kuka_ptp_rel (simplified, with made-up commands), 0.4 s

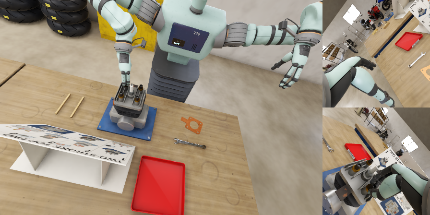R joints 124 93 -113 138 -136 57 -124, 451 -225 227, 10 2 -99, 97 23 10, 9, tips 11 26 104, 20 49 105, 5 47 105. L joints 137 112 -90 127 -111 100 -167, 391 328 397, 0 0 -100, -100 0 0, 81, tips 13 10 103, 18 -89 104, 3 -90 105. Torso joints 210. Base. Camera 868 -106 665, -60 8 -79, -14 97 20

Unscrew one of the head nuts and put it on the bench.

R: PTP_REL {A1 2.68, A2 -9.39, A3 0.46, A4 -0.55, A5 -4.52, A6 21.21, A7 17.80}
R: GRIP(24.4)
R: SET_thumb({thumb_x 0.4, thumb_y -5.7, thumb_z 0.2})
R: SET_index({index_x 0.3, index_y 6.7, index_z 0.1})
R: SET_middle({middle_x 0.0, middle_y 11.8, middle_z -0.6})
L: PTP_REL {A1 -0.15, A2 -0.02, A3 -0.14, A4 -0.04, A5 0.02, A6 -0.26, A7 0.06}
